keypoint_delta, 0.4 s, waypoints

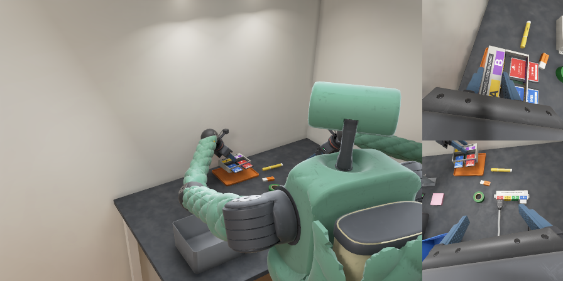R 467 922 1594, -44 77 46, 72 0 69, 110. L 89 1065 1837, 53 77 36, 55 1 -84, 39. Base. Camera 1150, -1 46 89, 100 2 0

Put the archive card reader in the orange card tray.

R513503504495498497502498504 L499501501496499508507499491 B500500500
